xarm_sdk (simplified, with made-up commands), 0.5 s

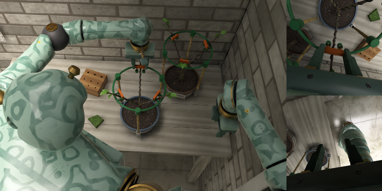R 390 -320 416, 0 0 -100, -88 -47 0, 46. L 521 64 342, -1 0 -100, -47 88 0, 41. Base. Camera -48 -284 1218, 44 26 -86, 51 -86 0
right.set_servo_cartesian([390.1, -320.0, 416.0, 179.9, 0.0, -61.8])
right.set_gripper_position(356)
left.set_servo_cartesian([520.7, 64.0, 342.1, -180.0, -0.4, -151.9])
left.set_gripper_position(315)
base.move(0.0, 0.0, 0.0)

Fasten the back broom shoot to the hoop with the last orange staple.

right.set_servo_cartesian([390.1, -319.9, 416.0, 179.9, 0.0, -61.8])
left.set_servo_cartesian([520.4, 64.3, 324.2, -179.9, -0.3, -151.9])
left.set_gripper_position(238)
